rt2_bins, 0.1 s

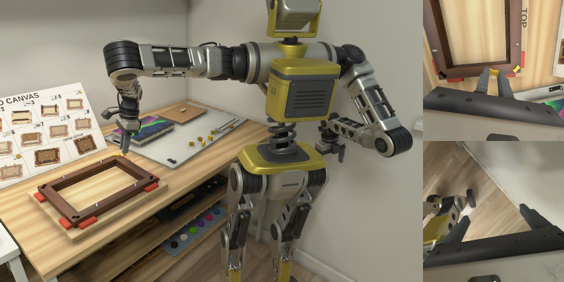R 113 -308 -16, -1 -20 -98, 11 -97 20, 110. L 156 537 110, -8 21 -97, 94 33 0, 19. Base. Camera -822 446 637, 86 -21 -46, -22 -98 4

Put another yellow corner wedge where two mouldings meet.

0 128 128 128 128 128 128 0 119 148 128 128 128 117 255 128 128 128
